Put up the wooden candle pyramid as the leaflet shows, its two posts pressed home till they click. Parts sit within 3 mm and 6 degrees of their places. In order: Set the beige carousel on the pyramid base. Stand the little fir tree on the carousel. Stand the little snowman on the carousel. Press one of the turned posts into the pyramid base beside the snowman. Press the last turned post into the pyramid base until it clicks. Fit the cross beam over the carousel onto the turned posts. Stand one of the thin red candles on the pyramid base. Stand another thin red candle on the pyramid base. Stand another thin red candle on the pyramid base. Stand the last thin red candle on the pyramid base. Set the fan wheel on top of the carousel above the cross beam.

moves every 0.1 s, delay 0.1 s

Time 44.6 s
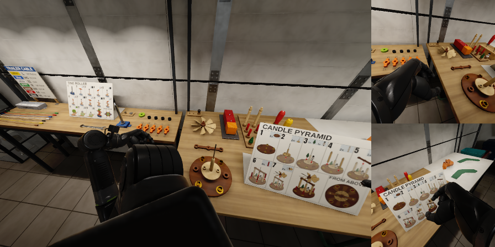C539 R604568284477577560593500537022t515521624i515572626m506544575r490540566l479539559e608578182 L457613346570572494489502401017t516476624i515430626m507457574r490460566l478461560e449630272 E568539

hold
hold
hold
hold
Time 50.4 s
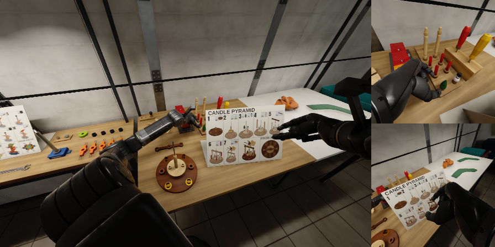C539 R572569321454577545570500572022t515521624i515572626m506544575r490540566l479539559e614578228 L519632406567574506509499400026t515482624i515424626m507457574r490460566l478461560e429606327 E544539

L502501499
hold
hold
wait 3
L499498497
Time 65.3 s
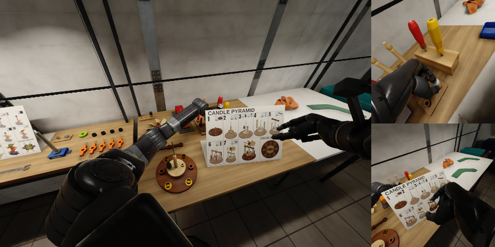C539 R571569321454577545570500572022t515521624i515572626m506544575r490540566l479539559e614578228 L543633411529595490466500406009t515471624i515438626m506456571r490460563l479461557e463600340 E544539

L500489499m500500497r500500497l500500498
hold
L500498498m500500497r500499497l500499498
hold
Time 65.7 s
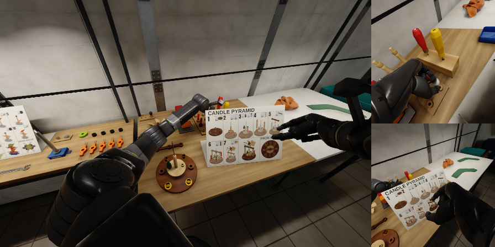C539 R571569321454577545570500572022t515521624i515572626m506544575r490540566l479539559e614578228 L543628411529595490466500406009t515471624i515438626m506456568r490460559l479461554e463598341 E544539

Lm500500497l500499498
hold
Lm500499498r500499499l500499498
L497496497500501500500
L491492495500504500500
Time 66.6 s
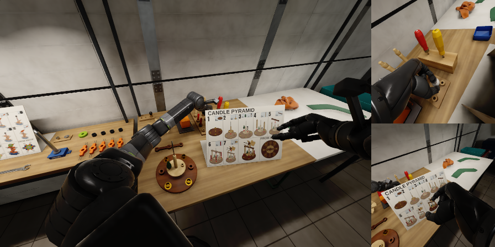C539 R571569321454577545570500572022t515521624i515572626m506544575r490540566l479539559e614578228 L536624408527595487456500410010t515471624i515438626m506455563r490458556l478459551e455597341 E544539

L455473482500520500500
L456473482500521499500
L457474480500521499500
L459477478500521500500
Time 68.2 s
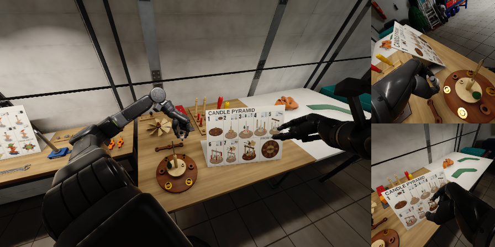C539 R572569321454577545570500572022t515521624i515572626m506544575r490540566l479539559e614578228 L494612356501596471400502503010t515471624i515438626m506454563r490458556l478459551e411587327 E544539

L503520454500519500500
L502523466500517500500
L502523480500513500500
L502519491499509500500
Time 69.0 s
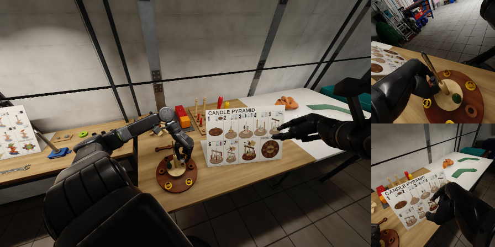C539 R572569321454577545570500572022t515521624i515572626m506544575r490540566l479539559e614578228 L495627336491596473408502539010t515471624i515438626m506454563r490458556l478459551e413594324 E544539

hold
hold
hold
L500499500
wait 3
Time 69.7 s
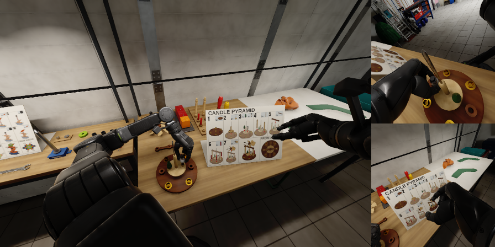C539 R572569321454577545570500572022t515521624i515572626m506544575r490540566l479539559e614578228 L495627336491596473408502539010t515471624i515438626m506454563r490458556l478459551e413595324 E544539

L501499499501500501500
L501500499501500503500
L501501499501500504500
L501501499501500503500
L500502499501500502500
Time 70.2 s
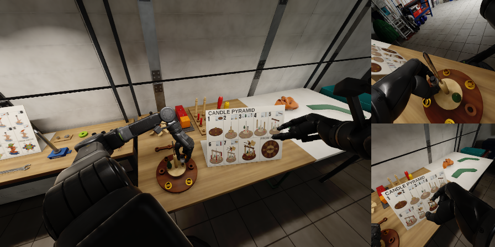C539 R572569321454577545570500572022t515521624i515572626m506544575r490540566l479539559e614578228 L495627336488596474408499539010t515471624i515438626m506454563r490458556l478459551e413594325 E544539

L500502499
L500503499
L501504499
L501505499
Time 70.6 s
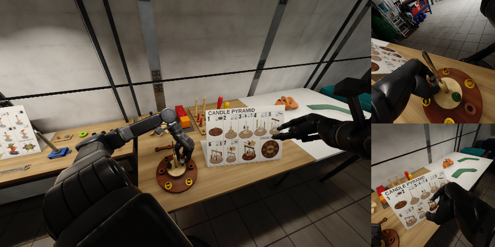C539 R572569321454577545570500572022t515521624i515572626m506544575r490540566l479539559e614578228 L495629336486596475408497539010t515471624i515438626m506454563r490458556l478459551e414594325 E544539

L501504499
L500504499
L500503499
L500503499
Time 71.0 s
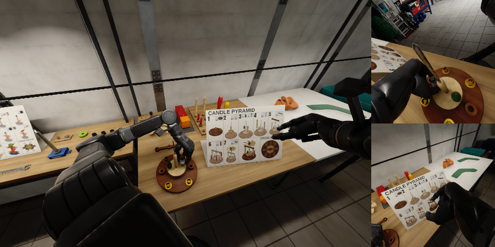C539 R572569321454577545570500572022t515521624i515572626m506544575r490540566l479539559e614578228 L495631336486596474408497539010t515471624i515438626m506454563r490458556l478459551e414595325 E544539

L500504499
L501503499
hold
hold
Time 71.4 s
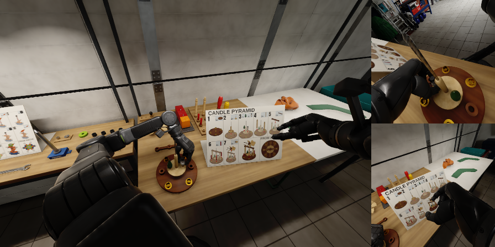C539 R572569321454577545570500572022t515521624i515572626m506544575r490540566l479539559e614578228 L495633336486596475408497539010t515471624i515438626m506454563r490458556l478459551e414596324 E544539

L499500499
hold
Lt501487496i502514495r500499500
L499499499t500495499i501505499
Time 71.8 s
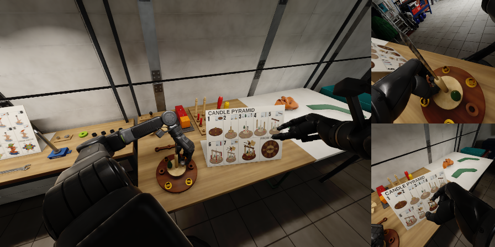C539 R572569321454577545570500572022t515521624i515572626m506544575r490540566l479539559e614578229 L495633336486596475408497539010t515471624i515438626m506454563r490458556l478459551e414596324 E544539

L499498499t500501500i500499500r500501500
L500498499i500499500r500501500
Lt500502500i500499500
Lt500502500i500498500
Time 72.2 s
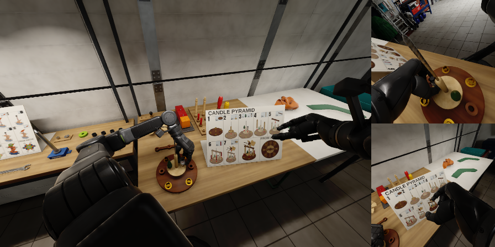C539 R572569321454577545570500572022t515521624i515572626m506544575r490540566l479539559e614578228 L495632336486596475408497539012t515473624i515436626m506454563r490459556l478459551e414596324 E544539

L500498499t500506500i499494500m500500502r500500501l500501501
L501497499t500508500i500491499m500502506r500502503
L501496500t500505500m500501504r500501506l500501504
L502490501m500501506r500501504
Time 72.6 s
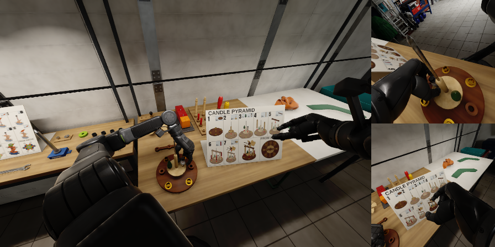C539 R572569321454577545570500572022t515521624i515572626m506544575r490540566l479539559e614578228 L495632336486596475408497539022t515479624i515429626m506456567r490460558l478459552e414595325 E544539

L502483503i500499500m500500506r500500503l501501506
L503474506r500500502
L502468510500499500500t500499500i500502500m500500504r500500505l501501504
L498467514499493499500t500494499i500504499m500500501r500500503
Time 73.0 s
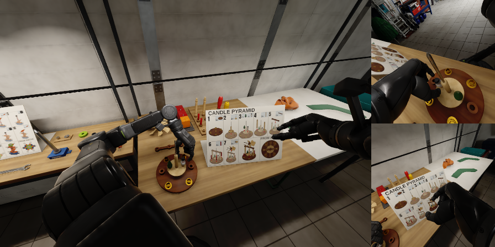C539 R572569321454577545570500572022t515521624i515572626m506544575r490540566l479539559e614578228 L496624339486596475408497538024t515480624i515426625m506456573r490460563l478461558e415593327 E544539

L493468517497487498500t500499500i500501500m500500501r500500502
L488468520496483497500
L485467523497482497500
L484468524497482497500
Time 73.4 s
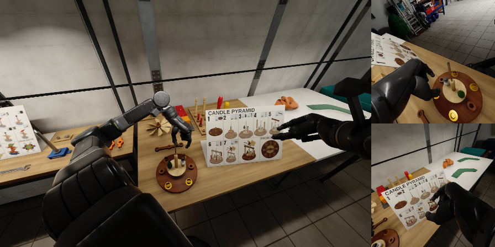C539 R572569321454577545570500572022t515521624i515572626m506544575r490540566l479539559e614578228 L493611347495595469402501520021t515478624i515427625m506456574r490460566l479461559e412588328 E544539

L485469525497481497500
L487471526496481497500
L488475528496481497500
L490479530497481497500
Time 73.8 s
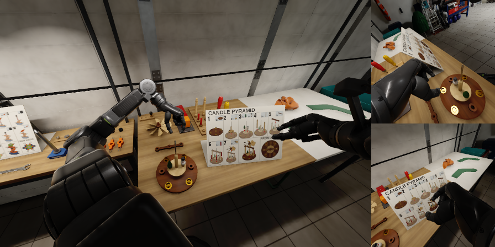C539 R572569321454577545570500572022t515521624i515572626m506544575r490540566l479539559e614578228 L487598358509593465400506493021t515478624i515427625m506456574r490460566l479461559e409585326 E544539

L492482532497481497500
L495486534497481497500
L497489536497481497500
L499493538497481497500
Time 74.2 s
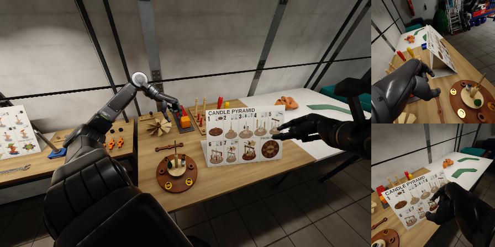C539 R572569321454577545570500572022t515521624i515572626m506544575r490540566l479539559e614578228 L484592372523591464407510465021t515478624i515427625m506456574r490460566l479461559e409584326 E544539

L500496539497481497500
L502499540497481496500
L502499541498481496500
L502500541498481497500e504487508
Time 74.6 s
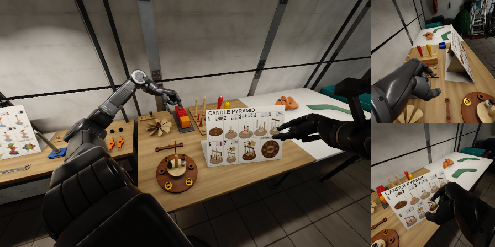C539 R572569321454577545570500572022t515521624i515572626m506544575r490540566l479539559e614578228 L485591389537587468420512441021t515478624i515427625m506456574r490460566l479461559e410580329 E544539

L502499541498481497500
L503499541497481497500
L504500541497480496500
L505502540497480496500
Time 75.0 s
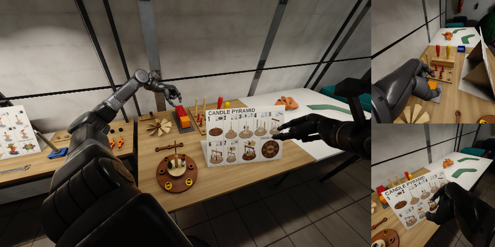C539 R572569321454577545570500572022t515521624i515572626m506544575r490540566l479539559e614578228 L486591407548584475439511421021t515478624i515427625m506456574r490460566l479461559e413575333 E544539

L506504538497481497500
L509506536498481497500
L512510533498480497500
L516514531497480497500
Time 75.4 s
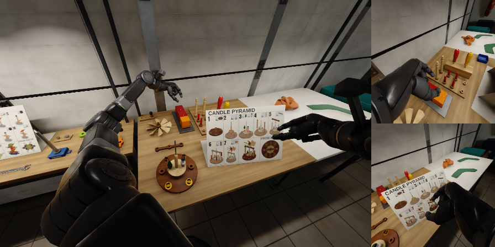C539 R572569321454577545570500572022t515521624i515572626m506544575r490540566l479539559e614578228 L489593423558580486464510407021t515478624i515427625m506456574r490460566l479461559e421578338 E544539

L518516529497481497500
L521519527498481497500
L522522525498480497500
L524525523497480496500
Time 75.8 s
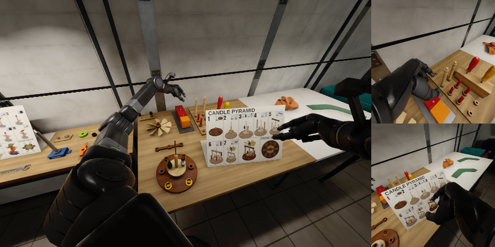C539 R572569321454577545570500572022t515521624i515572626m506544575r490540566l479539559e614578228 L496600436564577499491506401021t515478624i515427625m506456574r490460566l479461559e431582342 E544539

L525524521497481496500
L525524515498483497500
L522521510498485498500
L517516504499488499500
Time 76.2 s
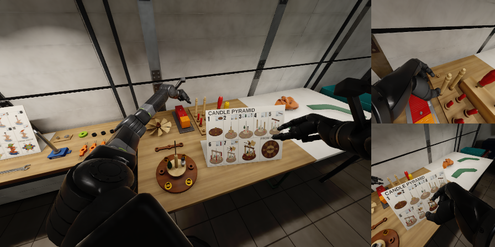C539 R572569321454577545570500572022t515521624i515572626m506544575r490540566l479539559e614578228 L505611445566574512517502401022t515478624i515427625m506456574r490460566l479461559e442587344 E544539

L512510501499492499500
L506504499
hold
hold
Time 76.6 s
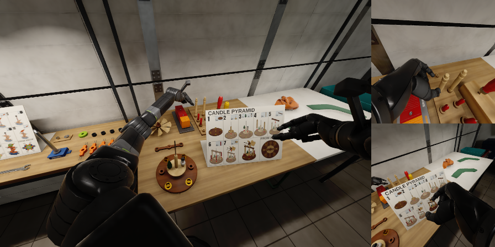C539 R572569321454577545570500572022t515521624i515572626m506544575r490540566l479539559e614578228 L509615447566573517526500403022t515478624i515427625m506456574r490460566l479461559e448589344 E544539

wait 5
L506503498
L511508500
L514511501
L514511502t500498500i500502500
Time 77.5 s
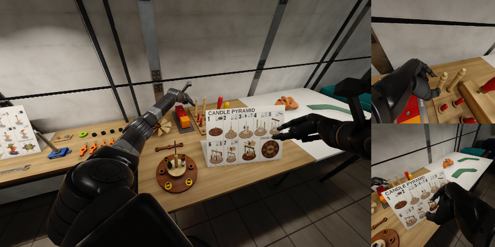C539 R572569321454577545570500572022t515521624i515572626m506544575r490540566l479539559e614578228 L511617447565574517526500403022t515478624i515427625m506456574r490460566l479461559e450590344 E544539

L513510501t500495500i500504500
L509508500i500504500
L504503500t500495500i500504500
Lt500496500i500504500
